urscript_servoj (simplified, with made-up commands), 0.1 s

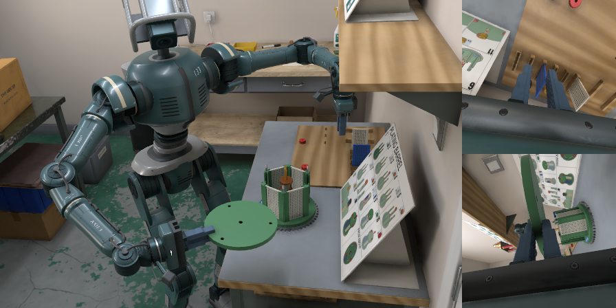R joints 66 55 -86 65 3 65 -21, 566 -239 185, 27 96 -2, -1 -2 -100, 12. L joints 94 70 -89 97 -88 94 78, 451 393 193, 0 0 -100, -77 63 -1, 22. Torso joints 446. Base. Camera 1310 -680 905, -71 50 -50, 62 78 -8
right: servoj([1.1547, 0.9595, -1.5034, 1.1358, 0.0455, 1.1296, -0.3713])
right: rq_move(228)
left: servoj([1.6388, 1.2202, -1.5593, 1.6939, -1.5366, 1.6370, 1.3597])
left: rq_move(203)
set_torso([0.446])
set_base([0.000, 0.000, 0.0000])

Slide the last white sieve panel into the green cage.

right: servoj([1.1504, 0.9585, -1.4995, 1.1346, 0.0526, 1.1335, -0.3764])
right: rq_move(254)
left: servoj([1.6054, 1.3122, -1.5569, 1.6500, -1.5557, 1.6123, 1.1617])
